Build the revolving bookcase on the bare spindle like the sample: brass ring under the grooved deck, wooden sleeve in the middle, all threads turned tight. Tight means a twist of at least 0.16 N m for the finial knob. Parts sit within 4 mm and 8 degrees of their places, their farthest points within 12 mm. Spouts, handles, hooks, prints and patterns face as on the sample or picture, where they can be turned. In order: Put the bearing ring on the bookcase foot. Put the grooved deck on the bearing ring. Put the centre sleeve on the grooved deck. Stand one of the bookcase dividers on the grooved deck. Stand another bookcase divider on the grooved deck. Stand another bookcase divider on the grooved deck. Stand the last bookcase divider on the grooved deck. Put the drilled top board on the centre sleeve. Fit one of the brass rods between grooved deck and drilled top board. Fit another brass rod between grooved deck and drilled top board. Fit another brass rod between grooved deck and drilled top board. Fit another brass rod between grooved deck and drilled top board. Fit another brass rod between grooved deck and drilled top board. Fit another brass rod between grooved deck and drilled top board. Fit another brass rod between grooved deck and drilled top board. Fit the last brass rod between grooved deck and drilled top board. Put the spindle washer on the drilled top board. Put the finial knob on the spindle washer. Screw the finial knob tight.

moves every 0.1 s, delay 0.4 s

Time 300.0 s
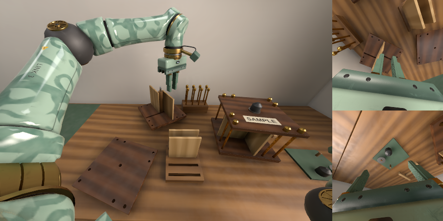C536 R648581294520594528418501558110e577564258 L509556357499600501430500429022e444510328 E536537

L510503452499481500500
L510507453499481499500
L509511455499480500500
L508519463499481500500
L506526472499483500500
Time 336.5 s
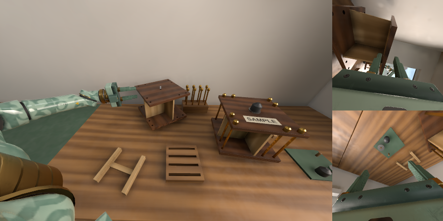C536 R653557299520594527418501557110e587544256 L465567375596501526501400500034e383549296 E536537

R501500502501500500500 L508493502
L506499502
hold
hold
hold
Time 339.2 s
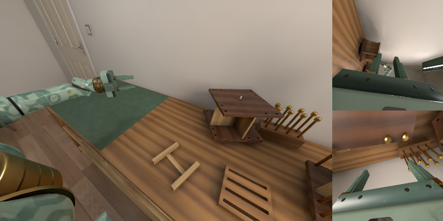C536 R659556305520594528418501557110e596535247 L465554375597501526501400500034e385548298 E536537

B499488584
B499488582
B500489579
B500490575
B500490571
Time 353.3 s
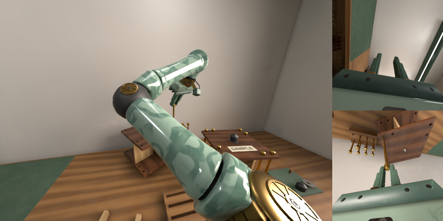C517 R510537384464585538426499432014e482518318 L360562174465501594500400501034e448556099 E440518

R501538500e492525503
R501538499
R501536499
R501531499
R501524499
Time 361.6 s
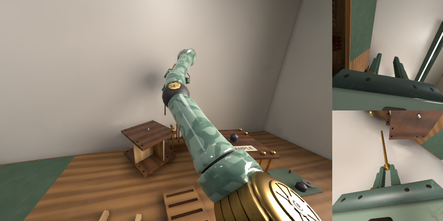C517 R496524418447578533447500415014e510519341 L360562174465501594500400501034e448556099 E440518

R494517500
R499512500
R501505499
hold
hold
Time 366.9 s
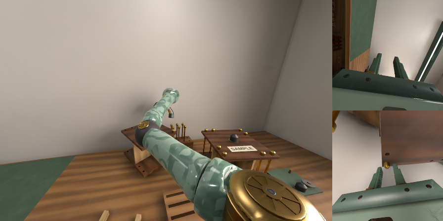C517 R479571419447578533447500415029e487551335 L360562174465501594500400501034e448556099 E440518

R534473494492504491500
R547486495490506489500
R556496496489507487500
R561501497488507487500
R561502496488506487500
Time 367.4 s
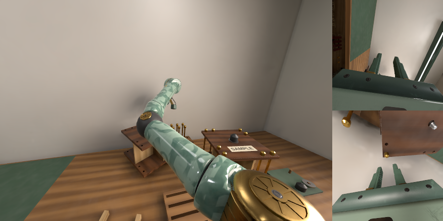C517 R484557417452582532445500416029e490541337 L360562174465500594500400500034e448556099 E440518

R559503496489506487500
R555507496489506487500
R542520496490506488500
R527532497491505489500
R513537498493504490500
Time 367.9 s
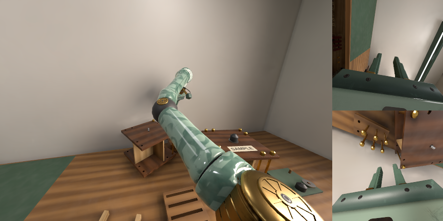C517 R513554415474595518436497423029e503531343 L360562174465501594500400500034e448556099 E440518

R506534498495503493500
R502524498497502496500
R501514499
R500506500
R500502500
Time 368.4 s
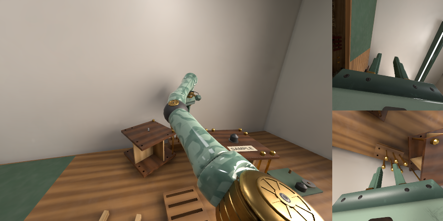C517 R531566413496600503428499430029e512536348 L360562174465501594500400501034e448556099 E440518

hold
hold
hold
R500504500
R500510500
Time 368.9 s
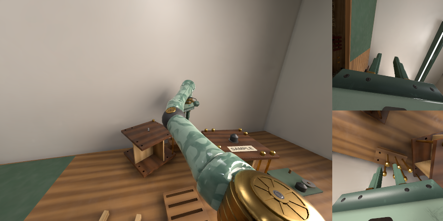C517 R532574413499600500427500431029e510542348 L360562174465501594500400501034e448556099 E440518

R500515500
R501516500
R501514500
R501511500
R500506499
R500502499
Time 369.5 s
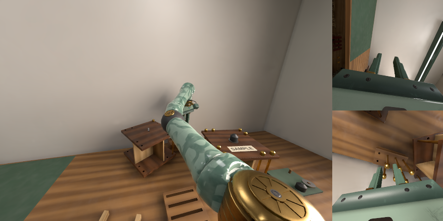C517 R532579413499600500427500431029e509545348 L360562174465501594500400501034e448556099 E440518

hold
R501499500500500500470
hold
hold
hold
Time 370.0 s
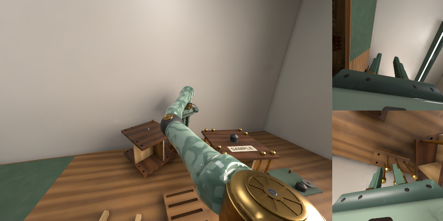C517 R532583413499600500427500431029e509549348 L360562174465501594500400501034e448556099 E440518

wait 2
R500494500
R500486500
R500476499
R501468499
R501462497
R500459494500499500500
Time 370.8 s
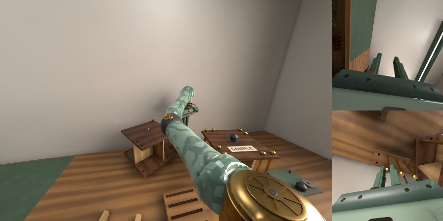C517 R532582413499600500427500431014e509548348 L360562174465501594500400501034e448556099 E440518

R500455487500496500500
R500451481500493500500
R500450478500491501500e497453481
R500450477500490500500e500451479
R498449478499490500500e507457480
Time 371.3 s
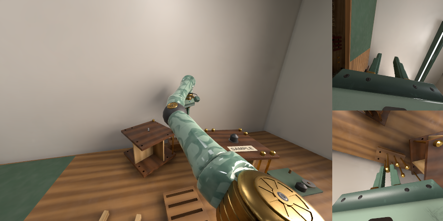C517 R532565412499600500428500431014e511536348 L360562174465501594500400501034e448556099 E440518

R495450479499490500500
R488460479500491500500
R481471477500491500500
R471483473500491500500
R464492469500490500500
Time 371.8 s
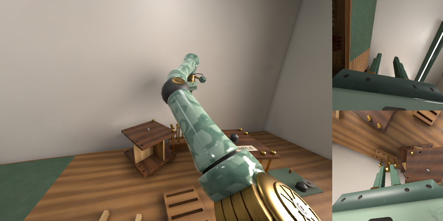C517 R532539401499600501439500421014e511513339 L360561174465500594500400500034e448556099 E440518

R458497468499489500500
R455497470499488500500
R459500475499489500500
R467505480500491500500
R479514489500493501500
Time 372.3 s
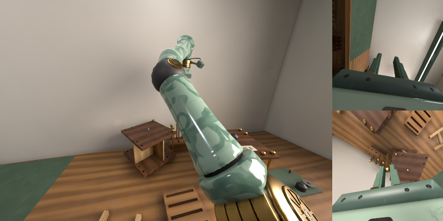C517 R520525388499600501453501412014e502503326 L360562174465501594500400501034e448556099 E440518

R489521497
R497520501499498500500
R500513501
R501506500
hold
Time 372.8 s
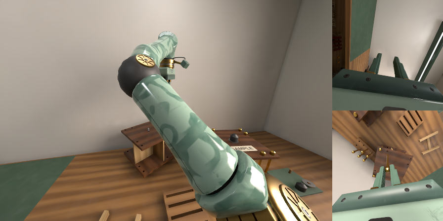C517 R502527376499600501470501405014e488504313 L360562174465501594500400501034e448556099 E440518

hold
R500499500
hold
hold
hold
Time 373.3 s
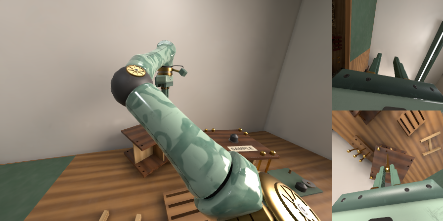C517 R501534377499600500472500404014e484508313 L360562174465501594500400501034e448556099 E440518

R504499499
R507500498
R510500497
R509501497501500501500
R507504498
R504507499
R501507500
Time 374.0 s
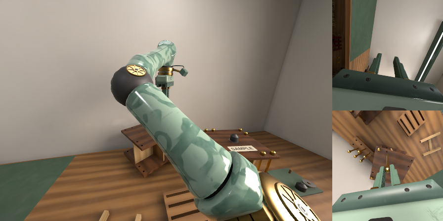C517 R502534376499600500471500404014e484508313 L360562174465501594500400501034e448556099 E440518

R500506500
hold
hold
hold
R501505499500499500500
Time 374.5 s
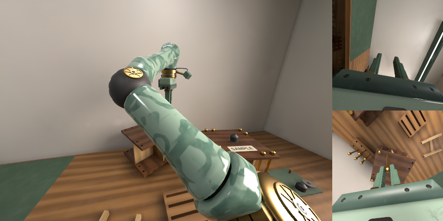C517 R505536376498600501471500404014e483510313 L360562174465501594500400501034e448556099 E440518

R501512499e495506499
R501523500e491513500
R500532500
R501537500500500499500
R501538500
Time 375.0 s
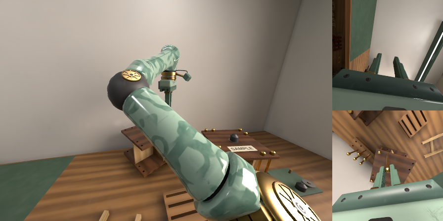C517 R504539376498600501472500404014e482511313 L360562174465501594500400501034e448556099 E440518

R501538500
R501536500
R501530499
R501523499
R501516499
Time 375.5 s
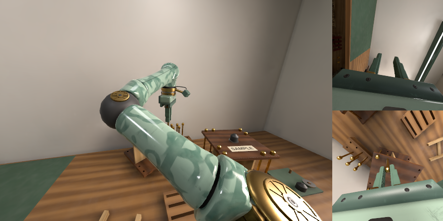C517 R504557376499600501472500404014e476522313 L360561174465501594500400501034e448556099 E440518

R501511500
R501508500
R501506500
R501503499
R501501499
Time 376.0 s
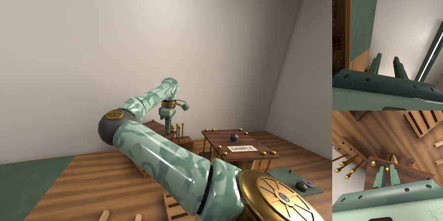C517 R504571376499600501472500404014e472534314 L360562173465501594500400501034e448556099 E440518

hold
hold
R501499500500500500515
hold
hold
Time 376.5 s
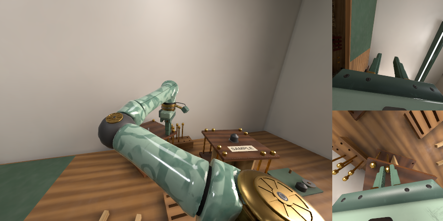C517 R504573376499600501472500404014e472536314 L360562173465501594500400501034e448556099 E440518

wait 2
R501494499
R501486500
R500474500500500501500
R501466502500500502500
R505466509501500505500
